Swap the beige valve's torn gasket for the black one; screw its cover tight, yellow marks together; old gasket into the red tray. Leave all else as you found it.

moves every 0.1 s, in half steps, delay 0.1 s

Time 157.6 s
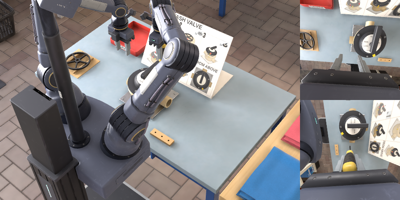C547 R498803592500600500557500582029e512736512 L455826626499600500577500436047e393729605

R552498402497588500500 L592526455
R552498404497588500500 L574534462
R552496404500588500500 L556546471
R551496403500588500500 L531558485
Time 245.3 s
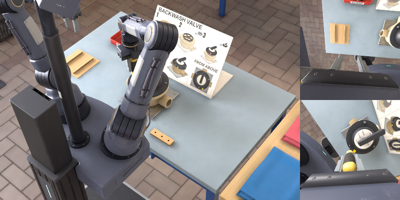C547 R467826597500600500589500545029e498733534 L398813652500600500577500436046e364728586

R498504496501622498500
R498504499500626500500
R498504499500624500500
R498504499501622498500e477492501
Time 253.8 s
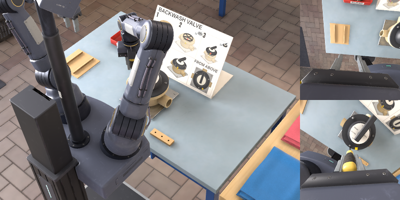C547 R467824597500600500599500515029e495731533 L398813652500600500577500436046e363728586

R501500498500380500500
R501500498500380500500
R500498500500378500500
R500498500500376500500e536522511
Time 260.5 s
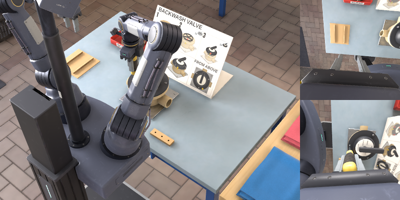C547 R468825598500600500541500591029e502735534 L398813652500600500577500436046e363728586

R500500500500380500500
R498500499502380501500
R498498499502378501500e537528514
R498498499500378500500
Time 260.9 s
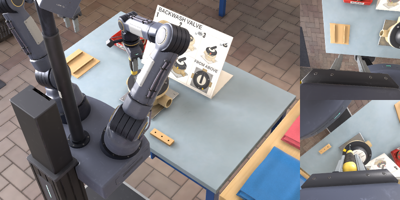C547 R467825598500600500454500589029e508739537 L398813652500600500577500436046e363728586

R498498499500386500500
R497500498500428500500
R498500496500474500500
hold
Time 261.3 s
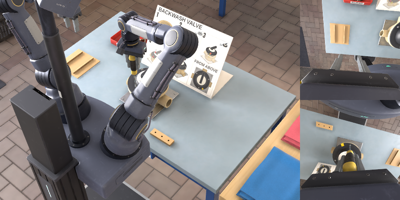C547 R467824598500600500407500536029e514744540 L398813652500600500577500436046e364728586

hold
R501500498
R501502498
R500506497
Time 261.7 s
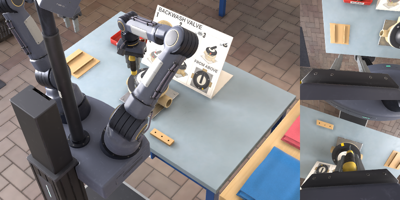C547 R467825598500600499405500532029e514745540 L398813652500600500577500436046e363728586

R500510497500508500500
R500506497500548500500
R502506497500594500500
R501504496501618498500
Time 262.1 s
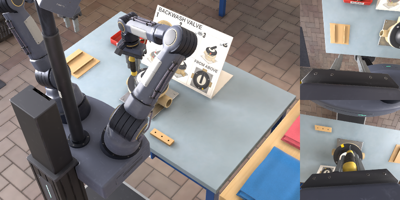C547 R467826598500600499415500553029e513744540 L398813652500600500577500436046e364727586

R501504496501622498500
R501504496501622498500
R501504496502626501500
R501504496502624501500
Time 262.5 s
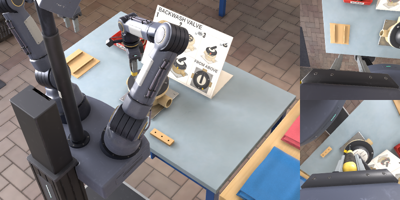C547 R468826598500600499487501599029e507738537 L398813652500600500577500436046e364728587

R500504497500624500500
R498504496501622498500e473486493
R498504496501626498500
R498504496503624500500
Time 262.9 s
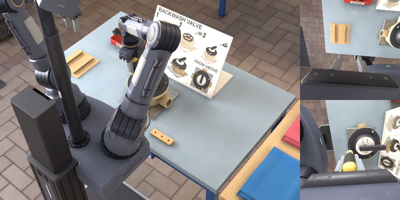C547 R467826598500600500569500572029e500734535 L398813652500600500577500436046e364728587

R500504497502624501500
R500504497500626500500
R498504499500624500500
R497504498501622498500
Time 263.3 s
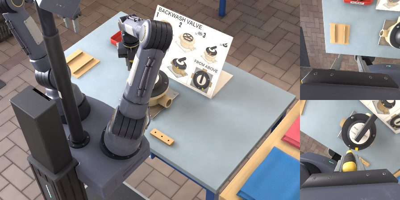C547 R467826597500600499599500490029e494731534 L398813652500600500577500436046e364728587

R497504498501620498500
R498504499501622498500
R498504499503624500500
R500504500503624500500
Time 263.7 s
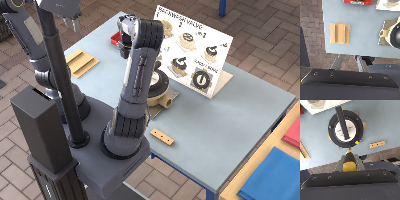C547 R467826598500600499555499416029e488729533 L398813652500600500577500436046e364728587

R500504500500622500500
R500504500500622500500
R500504500501618498500
R500504497501574498500
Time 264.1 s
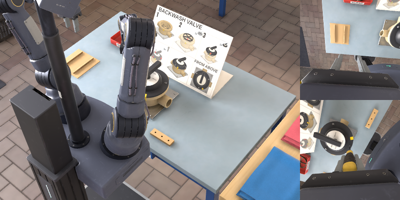C547 R467826598500600499470499405029e481727533 L398813652500600500577500436046e364728587

hold
hold
hold
R501496498
R500488497502494501500
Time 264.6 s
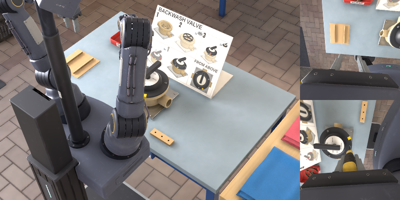C547 R467826598500600499450500414029e479727532 L398813652500600500577500436046e364728587

R500488497502452501500
R501494496500404500500
R501498496500382500500
R501498496500378500500
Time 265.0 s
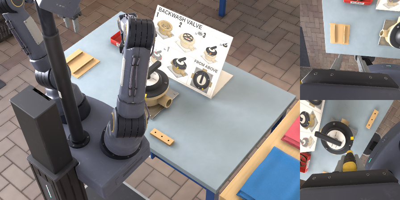C547 R467825598500600500493500400029e481727532 L398813652500600500577500436046e364728586

R501498496500378500500
R501498496500378500500
R501498496500378500500
R502498497500378500500e535510503
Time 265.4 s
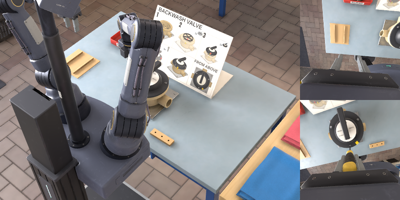C547 R467825598500600500573500432029e487729532 L398813652500600500577500436046e364728586

R502498497500378500500
R502500497500380500500
R501500496500378500500
R500500497500378500500
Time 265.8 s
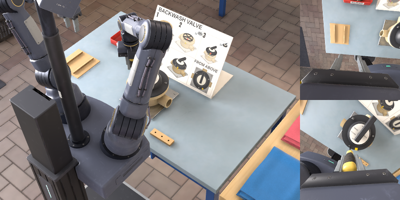C547 R467825598500600500599500515029e494731533 L398813652500600500577500436046e364728587

R501498498500380500500
R503498500500378500500
R501498498500380500500
R500498500500378500500
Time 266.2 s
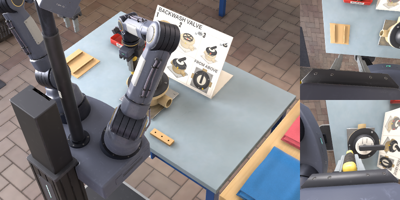C547 R468825598500600500550500586029e500733534 L398813652500600500577500436046e364728586

R500498500500378500500
R500500500500378500500
R498500499500378500500e537528514
R498498499502378501500
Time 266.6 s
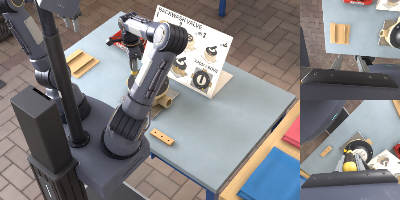C547 R468825598500600500464500593029e506737536 L398813652500600500577500436046e363728586

R498498499500378500500
R497500498500388500500
R497500498500430500500
R500498497500472500500
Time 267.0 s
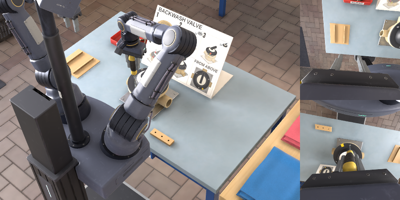C547 R467825598500600500407500536029e513743539 L398813652500600500577500436046e363728586

hold
hold
R500502497
R500506497
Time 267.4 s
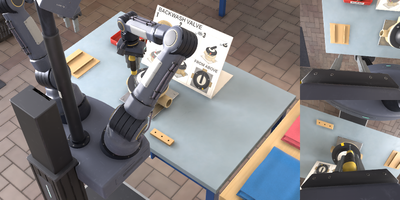C547 R467825598500600500405500532029e514744539 L398813652500600500577500436046e363728586

R500508497
R500510497500508500500
R500506497500548500500
R502506497502594501500
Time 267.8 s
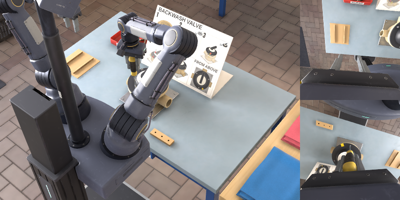C547 R467826598500600499407500537029e514744540 L398813652500600500577500436046e363728586

R502506497502616501500
R501504496500622500500
R500504497500624500500
R501504496501616498500
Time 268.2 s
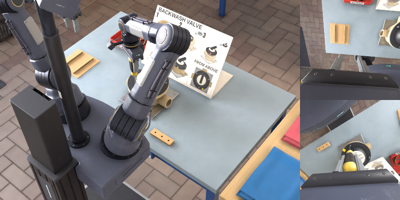C547 R468826598500600500455500589029e508739537 L398813652500600500577500436046e364728587

R501504496501588498500
R500504497502560501500
R500504497502548501500
R500504497500544500500
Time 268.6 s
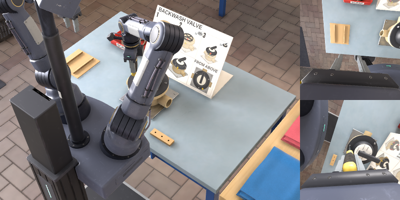C547 R468826598500600500523500597029e503736536 L398813652500600500577500436046e364728587

R500504497500544500500
R500504497502544501500
R500504497503544500500
R500504497501544498500
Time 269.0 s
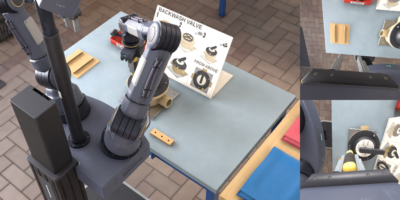C547 R468826598500600500552501586029e500734535 L398813652500600500577500436046e364728586

R500504497500544500500
R500504497502544501500
R500504497502534501500
R500504497502524501500
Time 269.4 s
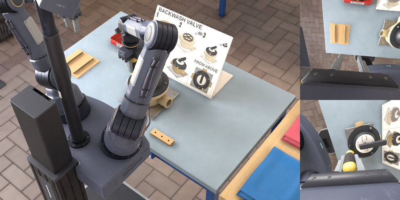C547 R468826597500600500574500567029e498733534 L398813652500600500577500436046e364728586

R500498497500500500500
hold
hold
hold
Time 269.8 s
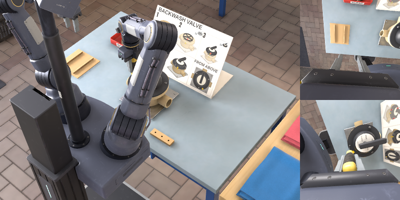C547 R468826598500600500576500565029e498733534 L398813652500600500577500436046e364728586

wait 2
R500496497
R498492499500498500500
R498486503500492500500
R497480510500482500500
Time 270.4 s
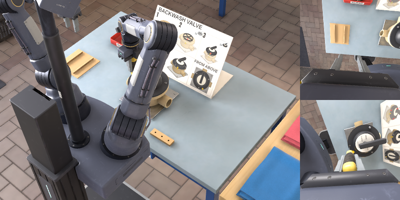C547 R467826598500600500575500566029e498733534 L398813652500600500577500436046e363728586

R491480526500462500500
R485480541500438500500
R482482556502418501500
R481484563502406501500
